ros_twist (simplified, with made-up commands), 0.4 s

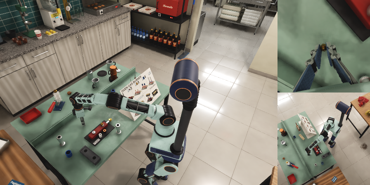R 675 61 44, 1 0 -100, -63 77 -1, 16. Base. Camera -18 810 1199, 22 -72 -66, -96 -30 1

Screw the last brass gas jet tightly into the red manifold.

twist: {linear: {x: -0.087, y: 0.039, z: 0.083}, angular: {x: -0.01, y: -0.02, z: 1.75}}
gripper: {position: 0.000}
cmd_vel: {linear: {x: 0.000, y: 0.000}, angular: {z: 0.000}}
